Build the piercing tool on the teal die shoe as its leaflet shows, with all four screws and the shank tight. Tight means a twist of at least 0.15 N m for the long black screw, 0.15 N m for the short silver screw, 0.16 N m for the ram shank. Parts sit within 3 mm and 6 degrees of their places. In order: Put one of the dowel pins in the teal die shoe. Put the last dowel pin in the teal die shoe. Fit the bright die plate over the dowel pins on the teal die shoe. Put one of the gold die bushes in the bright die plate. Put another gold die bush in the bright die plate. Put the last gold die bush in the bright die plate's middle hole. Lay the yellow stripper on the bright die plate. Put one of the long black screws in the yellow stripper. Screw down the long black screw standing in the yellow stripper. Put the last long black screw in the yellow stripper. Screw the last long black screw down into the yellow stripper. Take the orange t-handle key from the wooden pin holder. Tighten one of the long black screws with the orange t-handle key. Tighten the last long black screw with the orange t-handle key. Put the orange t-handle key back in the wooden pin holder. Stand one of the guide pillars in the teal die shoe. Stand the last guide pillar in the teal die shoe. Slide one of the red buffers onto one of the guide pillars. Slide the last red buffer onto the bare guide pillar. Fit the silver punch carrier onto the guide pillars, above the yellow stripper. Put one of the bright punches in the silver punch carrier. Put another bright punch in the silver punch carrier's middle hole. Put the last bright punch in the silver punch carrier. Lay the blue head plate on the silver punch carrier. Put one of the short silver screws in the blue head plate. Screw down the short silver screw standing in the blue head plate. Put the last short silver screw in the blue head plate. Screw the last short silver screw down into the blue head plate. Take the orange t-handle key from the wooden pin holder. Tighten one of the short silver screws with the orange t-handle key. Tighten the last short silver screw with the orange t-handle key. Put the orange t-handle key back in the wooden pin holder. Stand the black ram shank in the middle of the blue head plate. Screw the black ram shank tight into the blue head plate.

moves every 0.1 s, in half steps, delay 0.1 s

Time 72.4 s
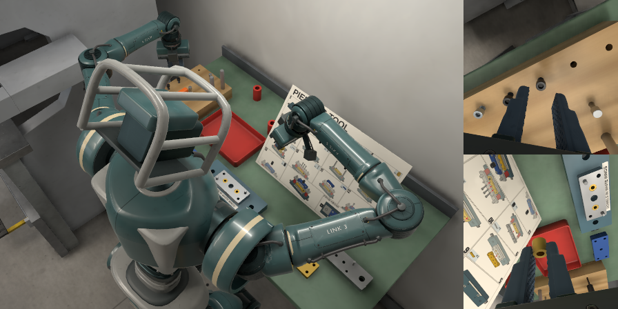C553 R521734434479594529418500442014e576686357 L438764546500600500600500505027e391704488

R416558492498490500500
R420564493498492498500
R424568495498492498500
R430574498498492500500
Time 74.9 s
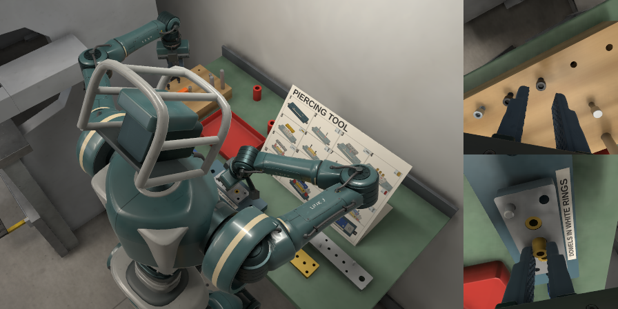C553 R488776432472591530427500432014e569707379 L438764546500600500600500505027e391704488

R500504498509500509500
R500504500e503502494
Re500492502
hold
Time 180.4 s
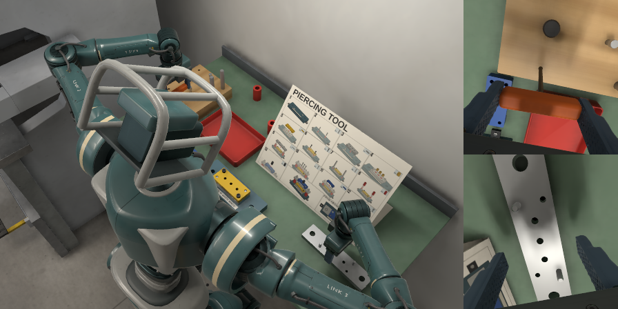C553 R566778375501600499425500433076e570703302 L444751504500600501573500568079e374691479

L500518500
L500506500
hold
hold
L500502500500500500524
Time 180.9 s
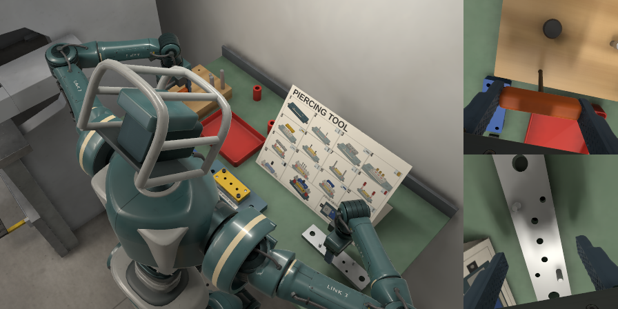C553 R566778375501600500425500433076e570703302 L445754504500600501573500568079e374692479

hold
hold
L500500500
hold
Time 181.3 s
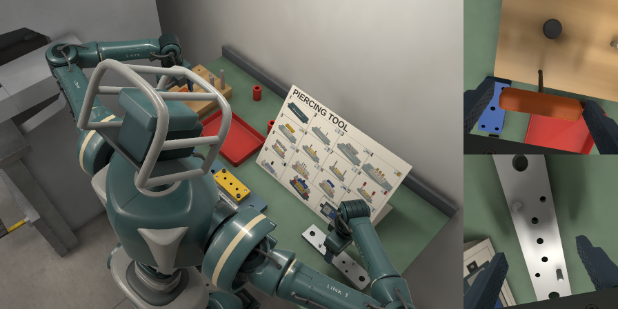C553 R566778375501600499425500433076e570703302 L445754504500600501573500568102e374692479

hold
L500490500
L500472500
L505460507500504500500
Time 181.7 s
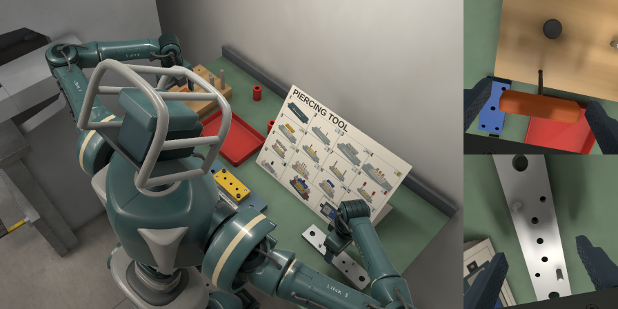C553 R566778375501600499425500433076e570703302 L445753504500600501573500568103e374692479

L515458515500510500500
L533464529500518500460
L554476549500528500460
L567490562500536500460
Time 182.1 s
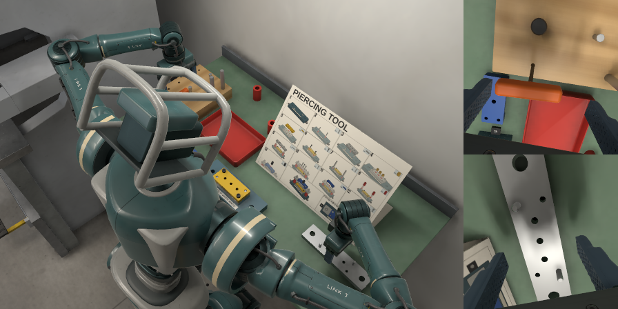C553 R566777375501600500425500433076e570703302 L450744509500600501580499560098e382687482

L570500567500538500460
L570506567500538500460
L570508567500538500460
L570516567502536500463
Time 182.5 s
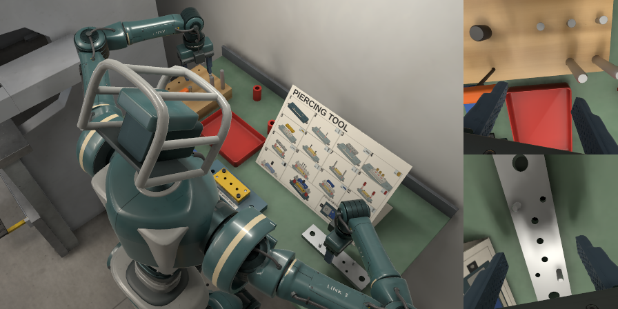C553 R566777375501600499425500433076e570703302 L465744524500600500594500535062e402685488

L568524565502536498500e599512513
L557532555502532498500
L541538538502524500500
L522542522502516500500
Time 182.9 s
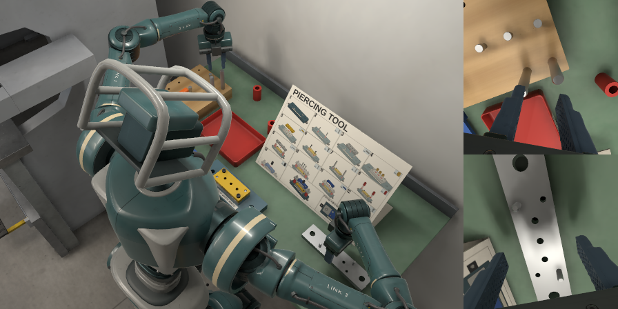C553 R566778375501600499425500433076e570703302 L479750536500600500599500510030e422689490

L507542511
L500540504
L500538500
L500528500
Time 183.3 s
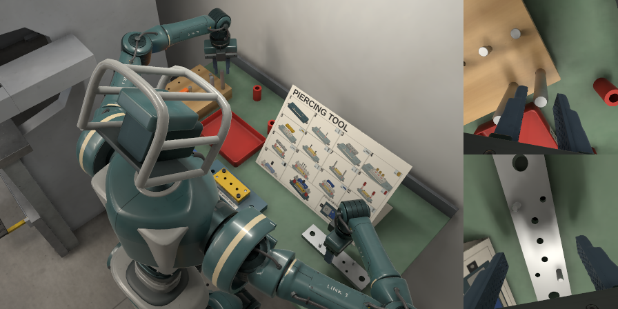C553 R566777375501600500425500433076e570703302 L481759538500600500600500505030e424694491

L500512500
hold
hold
hold
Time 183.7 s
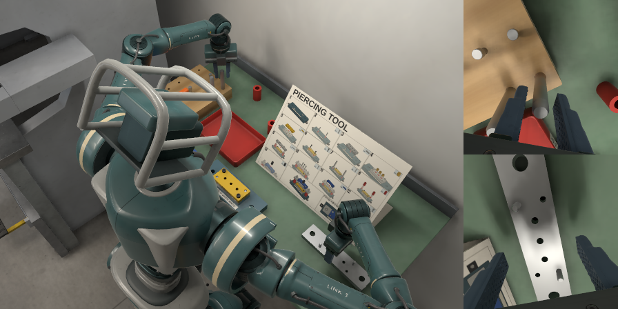C553 R566778375501600500425500433076e570703302 L481762538500600501600500505030e423694491

L500500500500500500470
hold
hold
hold
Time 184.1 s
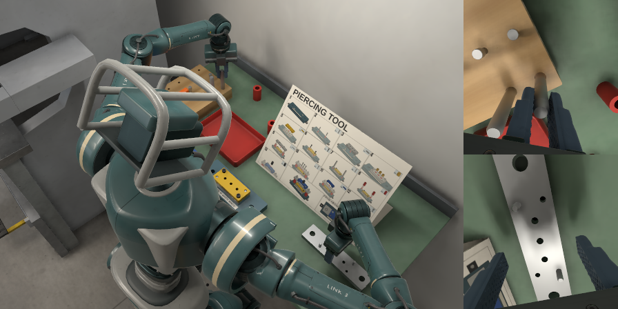C553 R566778375501600499425500433076e570703302 L481762538500600501600500505016e423694491

hold
hold
L500490500
L500470500
L500452500
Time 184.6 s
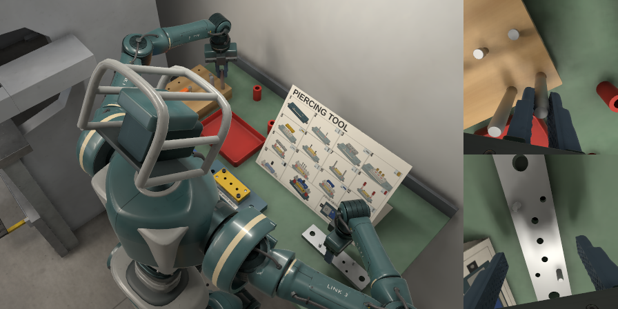C553 R566778375501600499425500433076e570703302 L481759538500600501600500505015e423693491

L500440498
L504448476
L513466441
L518480415e468470495
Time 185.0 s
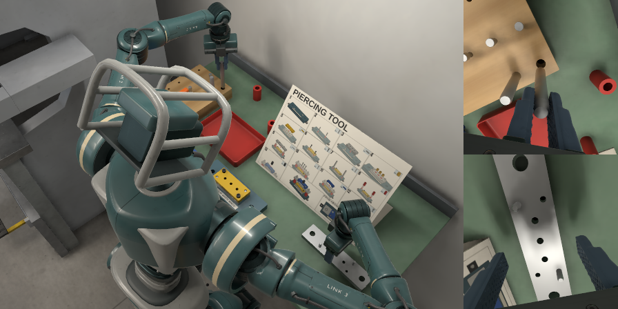C553 R566778375501600499425500433076e570703302 L482749532500600501600500505015e420688490

L519484403
L520488397
L520488395
L520490397
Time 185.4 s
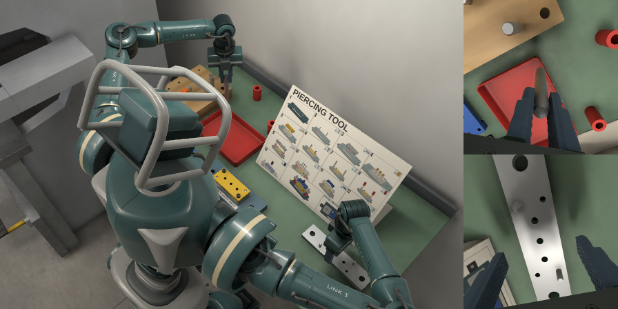C553 R566778375501600499425500433076e570703302 L486746510500600501600500505015e415682489

L522490398
L522492396e513478493
L522492396e519474492
L522494396
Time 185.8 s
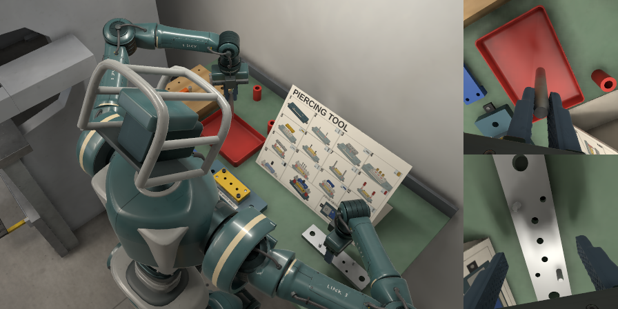C553 R566777375501600499425500433076e570703302 L491744487500600501600500505015e417678487

L522494398
L520496397
L520496397
L522498398e554478483
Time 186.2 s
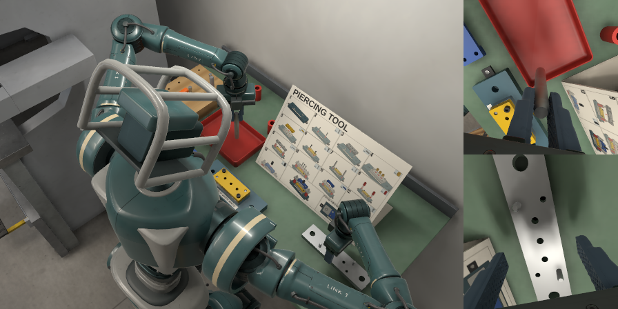C553 R566778375501600499425500433076e570703302 L496743464500600501600500505015e425674485

L522500398e558476479
L520504397e563480476
L522506398e567484472
L522510398e571488466
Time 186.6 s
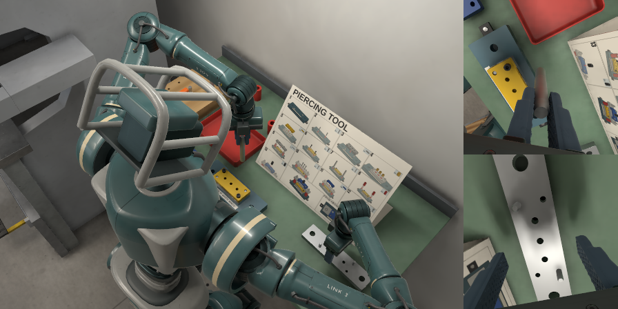C553 R566778375501600499425500433076e570703302 L500744441500600501600500505015e440670480

L520514397e574490461
L519522403e574496459
L518532411e572504456
L514538431e560510463
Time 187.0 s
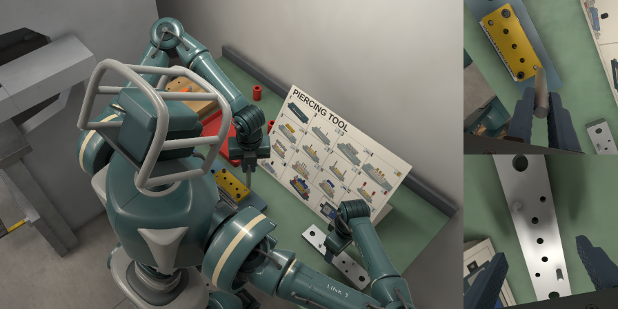C553 R566778375501600499425500433076e570703302 L505749419500600501600500505015e457669470

L508538461
L503528484
L501512494
hold
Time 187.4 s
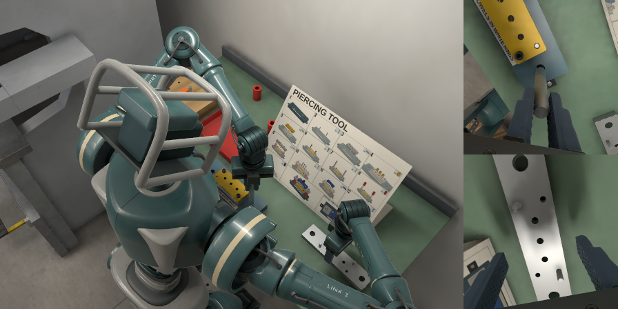C553 R566778375501600499425500433076e570703302 L506755413500600501600500505015e463671467

hold
L502510502
L502522502
L500524500
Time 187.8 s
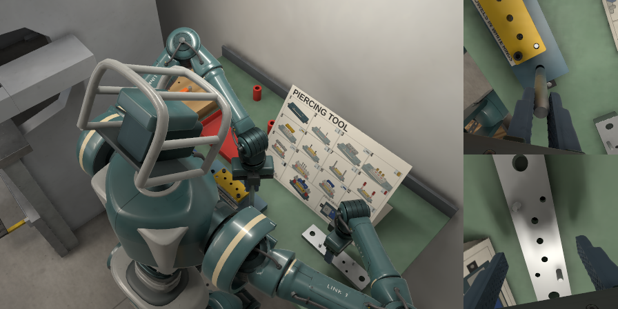C553 R566778375501600499425500433076e570703302 L506758413500600501600500505015e463672467

L498520498
L498512500
hold
L500498500
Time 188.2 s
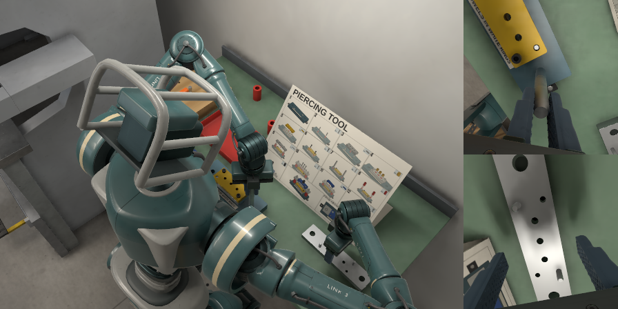C553 R566778375501600499425500433076e570703302 L506761413500600500600500505015e464674467

hold
L500500500
L500508500
L500516500
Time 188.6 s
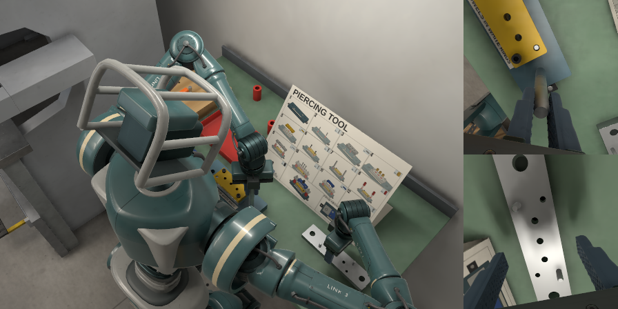C553 R566778375501600500425500433076e570703302 L506762413500600501600500505015e465674467

L500518500
L500514500
L500508500
hold
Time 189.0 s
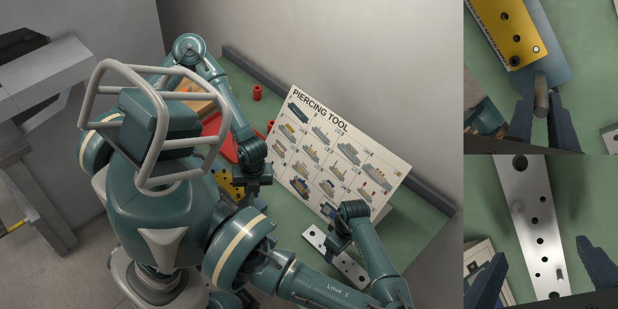C553 R566777375501600500425500433076e570703302 L506765413500600501600500505015e466676467

hold
L500504500500500498513
hold
L500502500500500500500
L500500500
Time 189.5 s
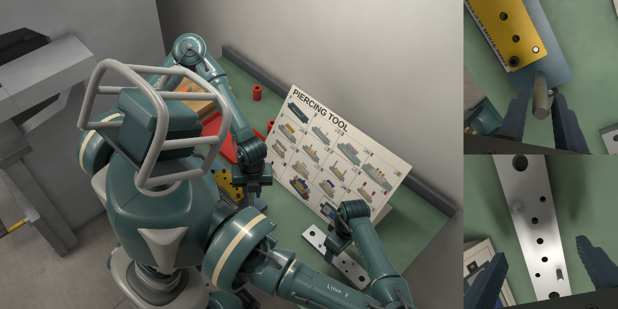C553 R566778375501600499425500433076e570703302 L506765413501600501600499505028e466676467

L500490500
L500474500
L500460504
L497454506
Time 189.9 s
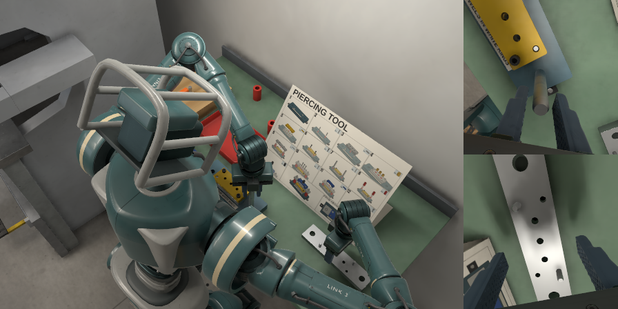C553 R566778375501600499425500433076e570703302 L506761413501600501600499505028e464674467

L491458527
L483466559e443482535
L474474584e426488545
L471482596e419500549
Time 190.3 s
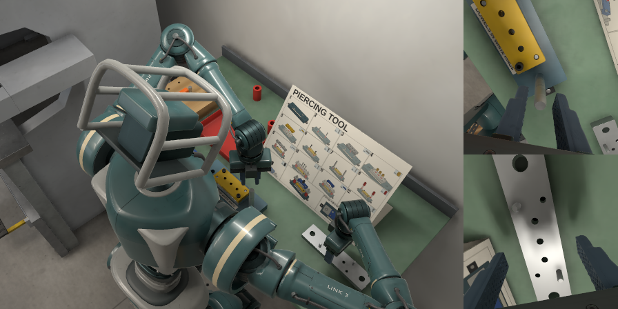C553 R566778375501600500425500433076e570703302 L503753423501600501600499505028e452670474

L471488600e416506544
L471490600e416510538
L471492600e419512533
L471494602e423514525
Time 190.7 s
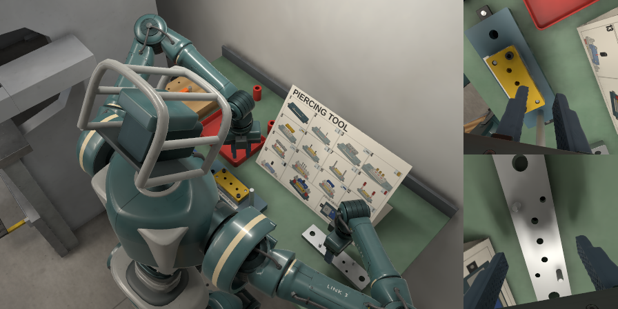C553 R566778375501600500425500433076e570703302 L497750445501600500600499505028e433672483

L473494602e428516519
L471494602e434514514
L471496602
L471498600
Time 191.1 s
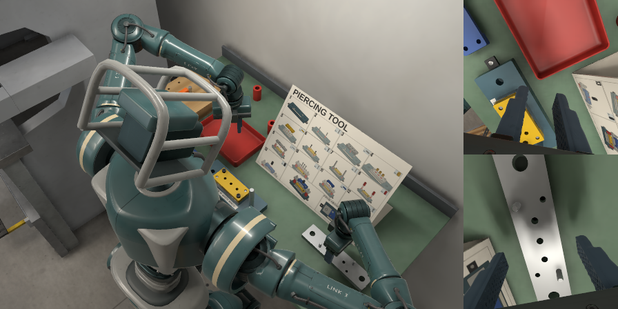C553 R566777375501600500425500433076e570703302 L491749465501600500600499505028e421675486

L471500600
L471500602
L471500602
L471502602e478512502
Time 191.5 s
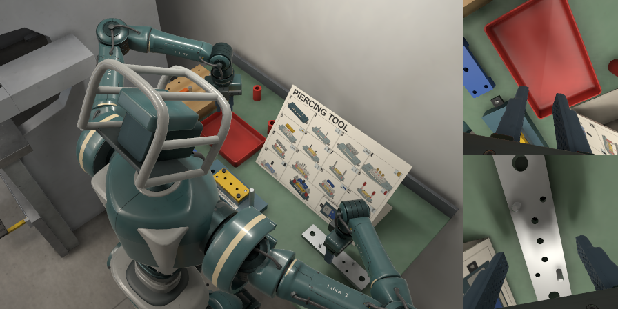C553 R566778375501600500425500433076e570703302 L483748490501600500600499505028e408681488

L471502602e486508501
L471504600500500500500
L473506600
L473508598
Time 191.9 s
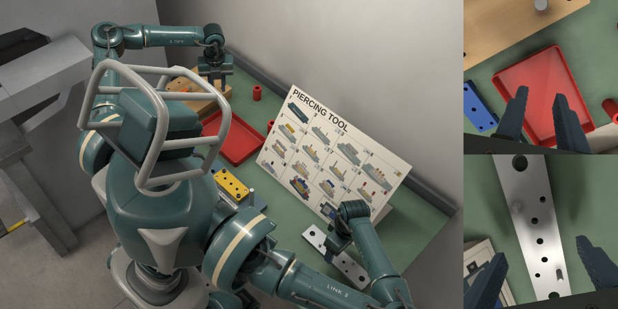C553 R566778375501600499425500433076e570703302 L476749513501600500600499505028e406684489

L476512582
L485520559
L493528533
L499534512
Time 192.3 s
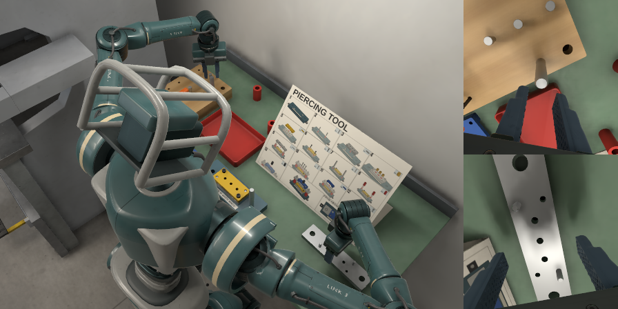C553 R566777375501600500425500433076e570703302 L472752528501600500600499505028e408687490

L500536502
L500536500
L500528500
hold
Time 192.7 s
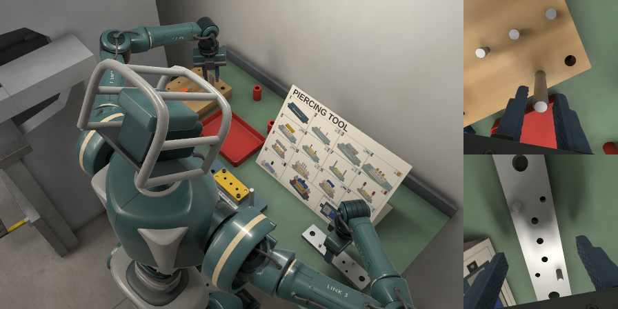C553 R566778375501600500425500433076e570703302 L472761530500600500600500505028e409691490

hold
hold
L500500500
L500500500500500500472
hold
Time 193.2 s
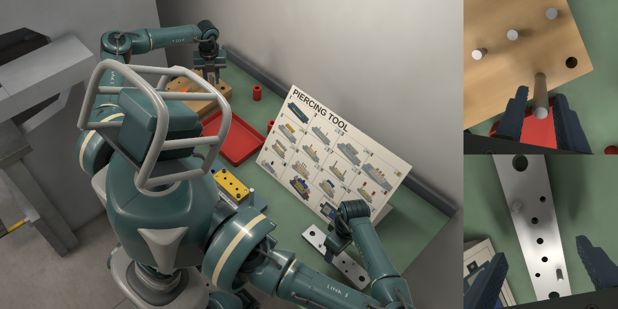C553 R566778375501600499425500433076e570703302 L472762530501600500600499505027e409691490

hold
hold
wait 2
L500498500
L500480500
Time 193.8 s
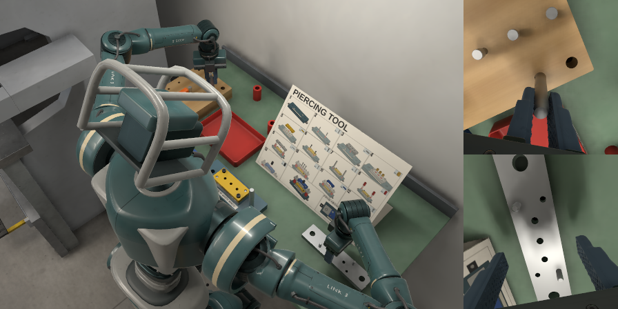C553 R566778375501600499425500433076e570703302 L472762530500600500600500505015e409691490

L500460500e498478496
L500446498
L501442492
L502456460500494500500
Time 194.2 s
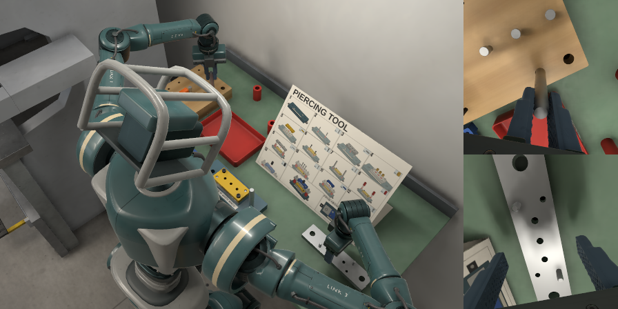C553 R566778375501600499425500433076e570703302 L472753529501600500600499505015e408686489

L503474426500486500500
L503486406500482500500
L503492398498480500500
L504498396498480500500e479484492
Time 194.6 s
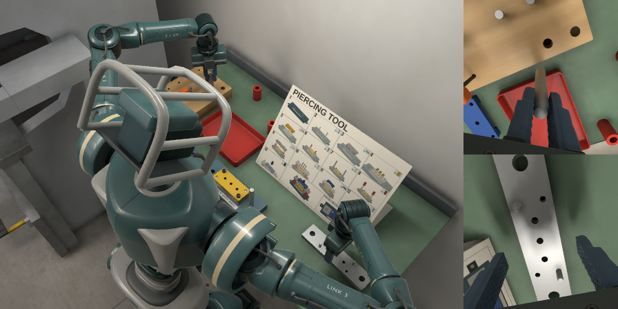C553 R566778375501600499425500433076e570703302 L472747513501600501599499516015e401683488

L504500394498482500500
L502502392498482502500
L504502394500480500500
L504504394500480500500
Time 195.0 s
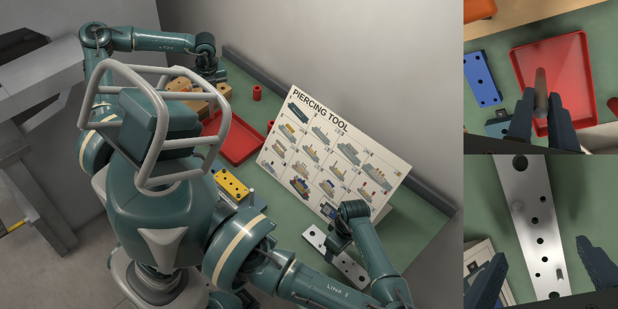C553 R566778375501600499425500433076e570703302 L473747489500600501595500530015e399680486

L504506394498480500500e518482498
L504510396498480500500e526480498
L504514396498482500500e536480499
L503516400500482500500
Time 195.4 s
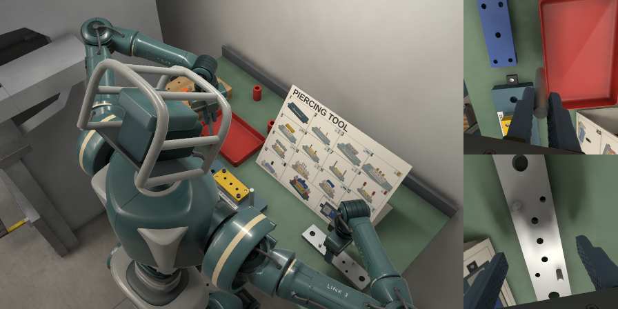C553 R566778375501600499425500433076e570703302 L474749466500600501590499544015e405676486

L502520408500484500500
L502524432498488500500
L502524458498492500500
L502514482
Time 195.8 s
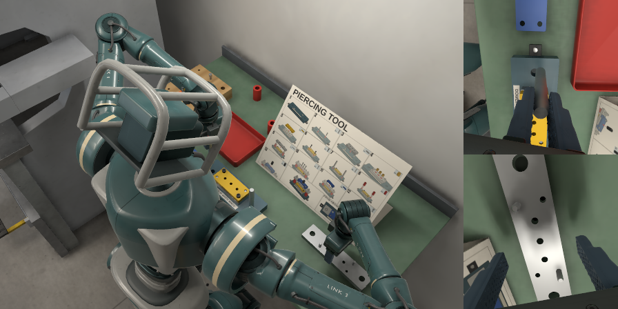C553 R566778375501600499425500433076e570703302 L474754449500600501585499553015e415674486

hold
hold
L500512500
L500524498
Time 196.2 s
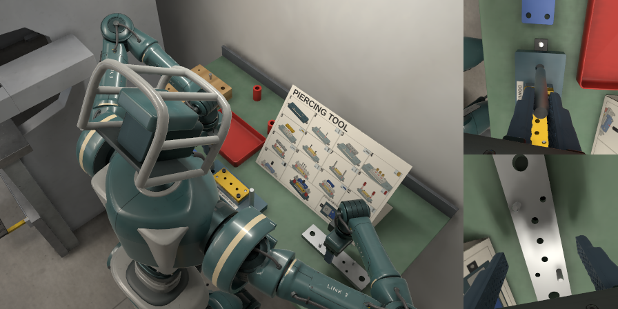C553 R566777375501600500425500433076e570703302 L474756447501600500584499554015e416675486

L500524498
L500518500
L498510500
hold
